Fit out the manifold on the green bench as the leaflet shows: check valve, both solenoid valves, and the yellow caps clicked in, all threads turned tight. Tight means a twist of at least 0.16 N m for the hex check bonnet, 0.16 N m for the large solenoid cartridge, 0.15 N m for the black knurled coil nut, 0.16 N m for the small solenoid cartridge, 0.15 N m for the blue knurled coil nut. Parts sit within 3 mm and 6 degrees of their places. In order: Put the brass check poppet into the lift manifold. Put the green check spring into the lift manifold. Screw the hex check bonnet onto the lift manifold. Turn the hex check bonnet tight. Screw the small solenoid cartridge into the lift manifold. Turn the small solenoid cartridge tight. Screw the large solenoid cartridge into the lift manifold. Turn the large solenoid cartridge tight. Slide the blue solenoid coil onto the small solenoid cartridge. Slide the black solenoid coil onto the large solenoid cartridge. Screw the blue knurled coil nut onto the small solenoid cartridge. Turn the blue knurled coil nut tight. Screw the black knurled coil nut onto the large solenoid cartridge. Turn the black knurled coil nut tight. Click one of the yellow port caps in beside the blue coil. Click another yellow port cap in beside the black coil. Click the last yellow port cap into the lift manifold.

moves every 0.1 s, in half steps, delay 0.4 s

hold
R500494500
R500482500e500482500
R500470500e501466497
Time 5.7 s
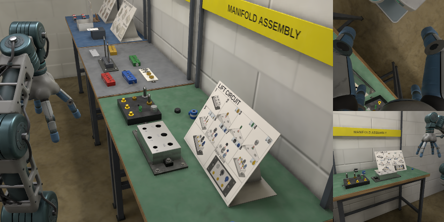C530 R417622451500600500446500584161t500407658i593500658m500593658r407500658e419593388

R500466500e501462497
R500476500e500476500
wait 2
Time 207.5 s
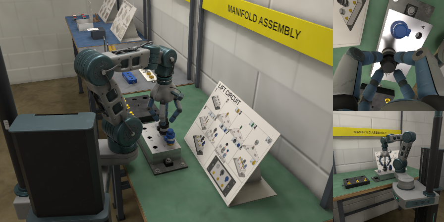C530 R504662526500600500400500501037t500472658i528500657m500528658r472500658e451589478

Rt500506497i493500497m500491496r508500496
Rt500514493i481500491m500478490r520500490
R498500501500528500500t500518491i476500487m500473486r527500486
R498500501500574500500
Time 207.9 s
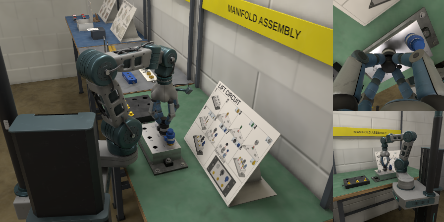C530 R505662526500600500414500448027t500478659i524500658m500524659r477500659e453588476

R500498500500610500500t500518491i475500486m500473485r527500485
R500498500500622500500t500520490i472500484m500470483r529500483
R498498501500624500500t500521488i470500481m500467480r532500480
R498498501500624500500t500522488i468500480m500466479r533500479
R498498501500624500500e484506520
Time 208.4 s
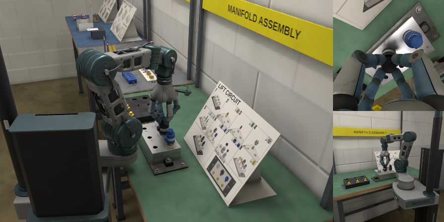C530 R505663526500600500405500470024t500480657i522500658m500522658r479500658e452589477

R498498501500624500500
R498498501500624500500
R499498503500624500500
R499498503498622501500
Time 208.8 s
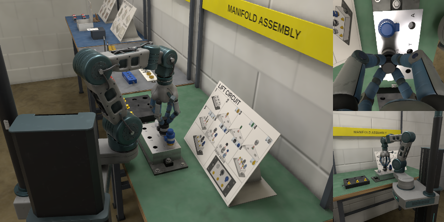C530 R505663526500600500417500555023t500480657i521500657m500522658r479500658e448590481

R501498502498622501500
R501498502500624500500
R501498502499624498500
R501498502500624500500
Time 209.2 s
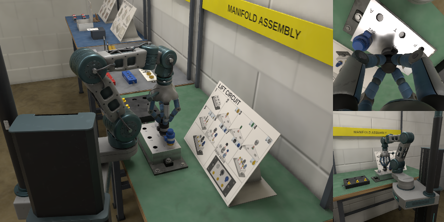C530 R504663526500600500492500600023t500480657i521500657m500522658r479500658e444591487

R501498502500624500500
R501498502500622500500
R501498502499622498500e486496537
R501498502499624498500
